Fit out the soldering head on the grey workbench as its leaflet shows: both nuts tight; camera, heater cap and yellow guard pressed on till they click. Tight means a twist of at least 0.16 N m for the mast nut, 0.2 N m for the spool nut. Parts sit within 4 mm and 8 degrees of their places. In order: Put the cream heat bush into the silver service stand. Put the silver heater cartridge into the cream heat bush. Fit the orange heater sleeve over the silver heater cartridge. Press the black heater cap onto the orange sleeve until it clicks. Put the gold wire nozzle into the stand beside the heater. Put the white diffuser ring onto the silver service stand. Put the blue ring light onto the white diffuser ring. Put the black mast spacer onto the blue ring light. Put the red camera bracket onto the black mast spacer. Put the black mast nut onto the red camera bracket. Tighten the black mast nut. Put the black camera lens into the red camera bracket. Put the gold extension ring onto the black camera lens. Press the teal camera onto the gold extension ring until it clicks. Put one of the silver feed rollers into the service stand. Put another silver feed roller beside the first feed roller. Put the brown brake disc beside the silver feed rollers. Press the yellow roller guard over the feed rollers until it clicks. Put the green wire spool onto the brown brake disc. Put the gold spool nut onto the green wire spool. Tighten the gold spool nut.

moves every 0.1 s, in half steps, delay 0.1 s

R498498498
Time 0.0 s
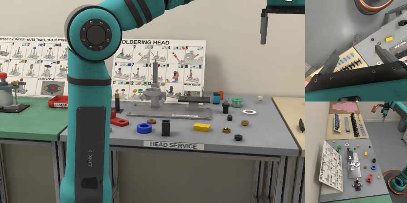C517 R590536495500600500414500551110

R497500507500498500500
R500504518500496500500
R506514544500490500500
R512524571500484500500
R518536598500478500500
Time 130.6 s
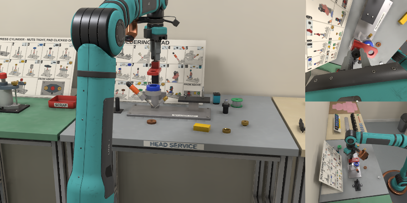C517 R503566614500600500545500411023

R502496498500544500500
R502498498500588500500
R502498498500624500500
R501498496500640500500
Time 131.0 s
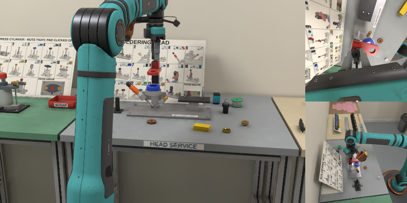C517 R503566614500600500521500402023

R501498496500646500500
R501498496500646500500
R501498496500648500500
R501498496500648500500
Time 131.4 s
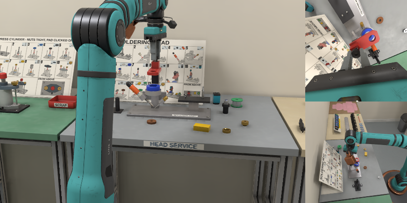C517 R503566614500600500446500416023

R501498496500648500500
R501498496500648500500
R501498496500648500500
R501498496500648500500
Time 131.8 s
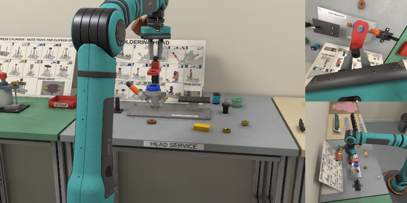C517 R503566614500600500401500489023

R501498496500648500500
R501498496500648500500
R499498496500648500500
R499498496500650500500
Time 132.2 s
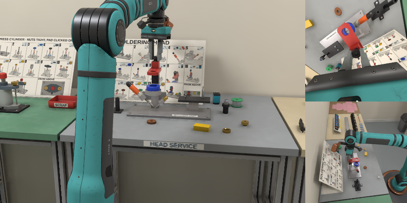C517 R504566614499600500417500555023

R499498496500650500500
R499498496500648500500
R499498496500648500500
R499498496500648500500
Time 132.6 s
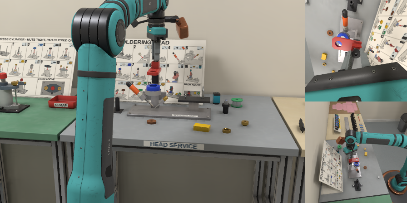C517 R504567614499600500491500600023

R499498496500648500500
R499498496500648500500
R499498496500648500500
R500498498500648500500
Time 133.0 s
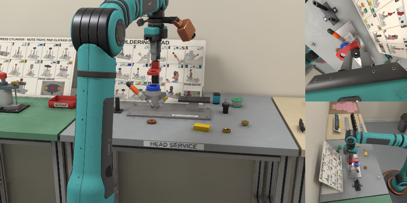C517 R504567614500600501565500576023

R500498498500648500500
R500498498500642500500
R500498498500604500500
R500498498500562500500
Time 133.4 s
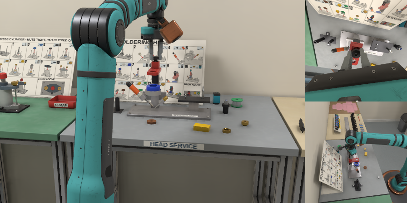C517 R504567614500600500599500511023

hold
hold
hold
hold
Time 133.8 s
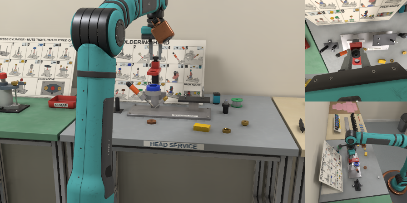C517 R503567614500600500600500500023

R502498498500500500510
hold
hold
hold
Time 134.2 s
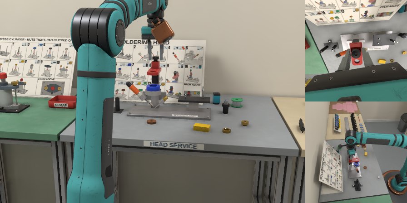C517 R504567614500600500600500500033

R499496496500492500500
R499496496500454500500
R500496498500408500500
R500498498500370500500
R500498498500352500500
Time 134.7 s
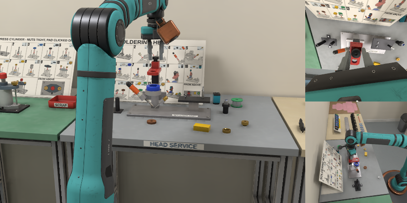C517 R504567614500600500593500535033

R500498498500346500500
R500498498500344500500
R500498498500344500500
R499498496502344500500
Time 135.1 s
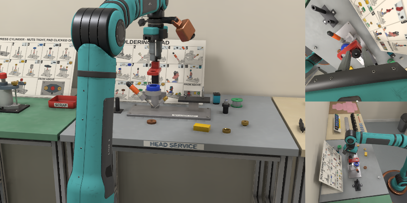C517 R504567614500600500537500593033

R499496496502344500500
R501496496502344500500
R502496498502344500500
R502498498500344500500
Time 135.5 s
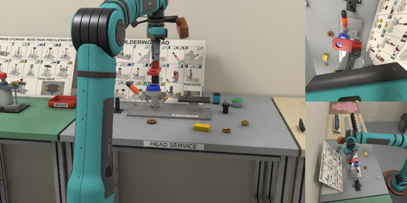C517 R503567614500600500465500594033

R500498498500344500500
R499498496500344500500
R500498498500344502500
R501498496500344502500
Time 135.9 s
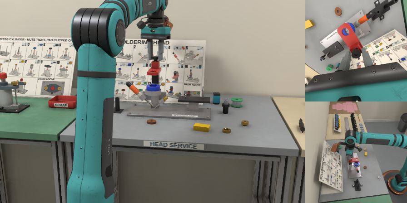C517 R503567614500600500407500537033

R502498498500344502500
R502498498500344500500
R500496498500344500500
R500496498500344500500
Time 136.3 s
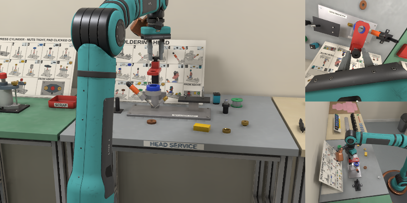C517 R504567614500600500415500447033

R500496498500344500500
R502498498498344500500
R502498498498344500500
R502498498498344500500
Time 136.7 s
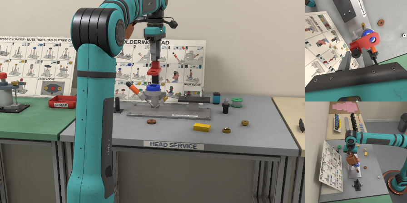C517 R503567614501600500473500404033

R500498498498344500500
R499498496500352500500
R500498498500390500500
hold
